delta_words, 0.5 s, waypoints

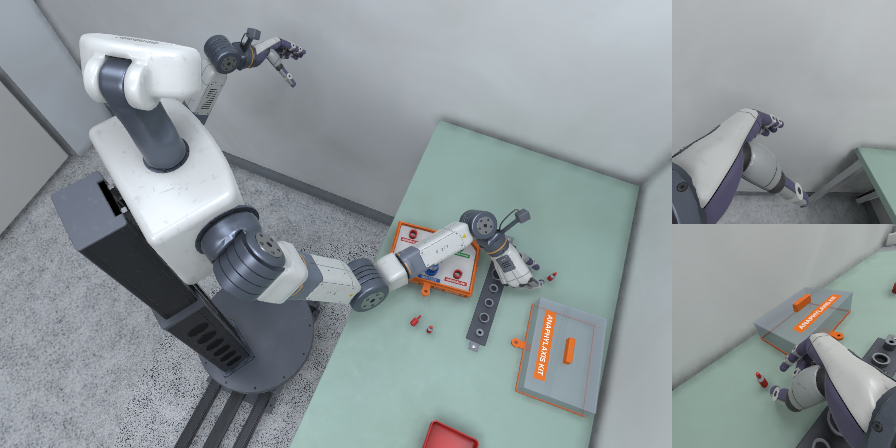R 490 1116 424, 76 65 8, 11 0 -99, 13, tips 15 27 125, 15 67 125, 6 43 74, -10 40 66, -21 39 60. L -131 939 976, 73 67 -13, -17 0 -99, 96, tips 15 12 123, 21 -106 124, 4 -106 125, -13 -107 122, -28 -104 102. Base. Camera 1171, -2 89 46, 100 2 0

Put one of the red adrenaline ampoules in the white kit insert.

R right 40 down 24 away 3 tipnear 1 cw 1 open 1t500500500i500501500m500500500r500500499l500500499 L right 0t500499500i500500500m500500500r500500500l500500501 B500500500
